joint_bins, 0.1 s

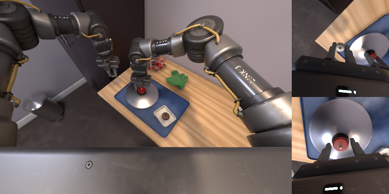R joints 92 -9 -117 72 -65 10 5, 530 28 57, 0 0 -100, -21 -98 0, 60. L joints 100 20 -117 81 -69 13 148, 595 206 125, 0 0 -100, -6 -100 0, 27. Torso joints 806. Base. Head 0 58. Camera 119 0 627, 52 0 -85, 0 -100 0

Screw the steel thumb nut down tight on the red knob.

131 137 133 141 130 124 131 47 128 126 129 129 127 127 131 1 128 128 128 128 128 128
